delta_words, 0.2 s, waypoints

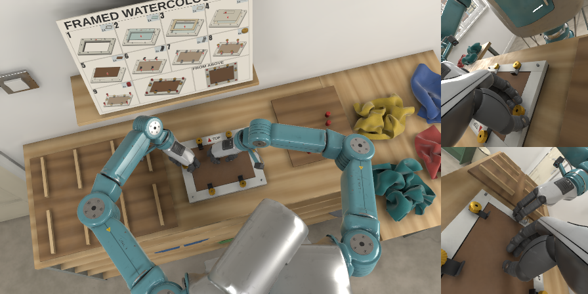R 6 1308 455, -1 100 1, -100 -1 1, 16, tips 15 33 123, 23 63 125, 6 65 125. L -121 1303 433, 0 100 0, -93 0 37, 24, tips 17 -27 124, 24 -66 125, 6 -66 125. Base. Camera 2159, 0 93 36, 100 0 0

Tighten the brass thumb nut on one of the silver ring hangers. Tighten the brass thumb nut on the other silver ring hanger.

R right 3 down 8 tipright 1 open 7t500495502i500503501m500502501 L up 5 away 1 open 1t499501500i500500500m500500500
